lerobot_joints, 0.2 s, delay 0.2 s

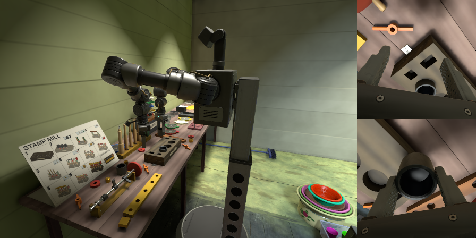R joints 98 11 -117 108 -64 -1 125, 458 -96 137, 1 0 -100, 87 -50 1, 53. L joints 106 22 -127 121 -56 -2 -142, 434 186 153, 0 0 -100, 57 -82 0, 74. Torso joints 805. Base. Camera -98 996 591, 34 -89 -29, -93 -36 1
{"right_j1.pos": 97.5, "right_j2.pos": 11.2, "right_j3.pos": -116.6, "right_j4.pos": 108.2, "right_j5.pos": -63.9, "right_j6.pos": -1.2, "right_j7.pos": 124.9, "right_grip.pos": 49, "left_j1.pos": 105.5, "left_j2.pos": 22.3, "left_j3.pos": -126.8, "left_j4.pos": 120.7, "left_j5.pos": -56.2, "left_j6.pos": -2.2, "left_j7.pos": -142.0, "left_grip.pos": 67, "t1.pos": 804.8, "forward.pos": 0.0, "left.pos": 0.0, "turn_left.pos": 0.0}

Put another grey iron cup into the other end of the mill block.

{"right_j1.pos": 96.9, "right_j2.pos": 8.0, "right_j3.pos": -114.0, "right_j4.pos": 120.3, "right_j5.pos": -66.5, "right_j6.pos": -5.6, "right_j7.pos": 145.3, "right_grip.pos": 37, "left_j1.pos": 102.3, "left_j2.pos": 33.7, "left_j3.pos": -126.7, "left_j4.pos": 109.6, "left_j5.pos": -58.5, "left_j6.pos": 0.2, "left_j7.pos": -147.1, "left_grip.pos": 67, "t1.pos": 805.1, "forward.pos": 0.0, "left.pos": 0.0, "turn_left.pos": 0.0}
